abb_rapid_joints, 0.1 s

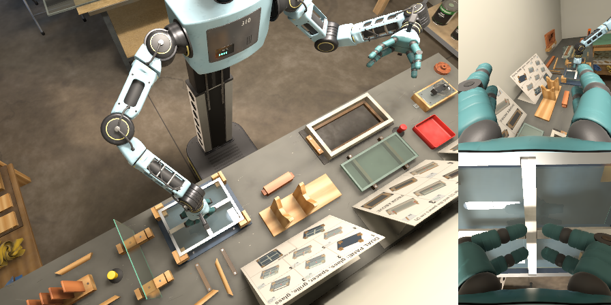R joints 59 59 -92 84 74 -57 120, 468 -361 65, 6 -1 -100, -2 -100 1, 16, tips 19 -16 109, 19 16 108, -19 16 109, -19 -16 109. L joints 19 35 36 95 -70 98 -153, 467 361 495, 46 -88 -7, -87 -44 -23, 112, tips 19 66 131, 19 -66 131, -19 -66 131, -19 66 131. Torso joints 902. Base. Camera 758 -395 1210, -37 21 -90, 51 86 0
T_ROB_R: MoveAbsJ [58.9,59.5,-92.2,83.5,73.6,-56.6,120.4], vmax, fine, tool0;
T_ROB_R: g_MoveTo 16.1;
T_ROB_R: Set_thumb [18.6,-16.0,108.5];
T_ROB_R: Set_index [18.6,16.3,108.4];
T_ROB_R: Set_middle [-18.6,16.3,108.8];
T_ROB_R: Set_ring [-18.6,-16.1,108.9];
T_ROB_L: MoveAbsJ [19.1,34.9,36.2,95.0,-69.9,97.7,-153.2], vmax, fine, tool0;
T_ROB_L: g_MoveTo 111.7;
T_ROB_L: Set_thumb [18.6,66.1,131.0];
T_ROB_L: Set_index [18.6,-66.1,131.0];
T_ROB_L: Set_middle [-18.6,-66.1,131.0];
T_ROB_L: Set_ring [-18.6,66.2,131.0];
Set_torso [902.0];
Set_base [0.0,0.0,0.0];

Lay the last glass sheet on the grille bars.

T_ROB_R: MoveAbsJ [59.4,65.6,-92.6,94.1,61.6,-53.0,130.6], vmax, fine, tool0;
T_ROB_R: g_MoveTo 16.4;
T_ROB_R: Set_thumb [18.6,-16.2,108.6];
T_ROB_R: Set_index [18.6,16.0,108.6];
T_ROB_R: Set_middle [-18.6,15.6,108.2];
T_ROB_R: Set_ring [-18.6,-15.9,108.5];
T_ROB_L: MoveAbsJ [19.0,34.9,36.2,95.1,-69.9,97.8,-153.2], vmax, fine, tool0;
Set_base [0.0,-0.2,0.0];
